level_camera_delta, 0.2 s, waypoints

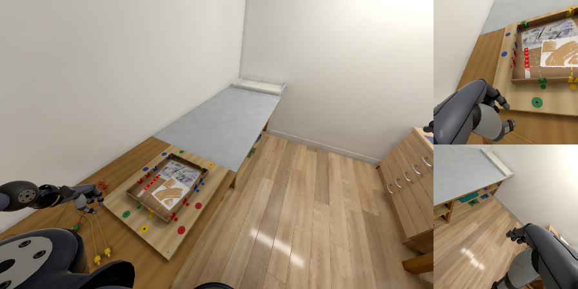R 430 165 195, 0 100 0, 34 0 94, 96, tips 15 -12 123, 21 106 124, 4 106 125, -13 107 122, -28 104 102. L -453 533 267, 17 97 -15, 2 -16 -99, 8, tips 15 -30 124, 16 -63 126, 7 -44 75, -10 -40 66, -21 -39 59. Base. Head 20 40. Camera 1444, 0 64 77, 100 0 0

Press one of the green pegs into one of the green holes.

R500500500 L486486495493497516504t500502500i499496500m500500500r500500500l500500500 B500500500
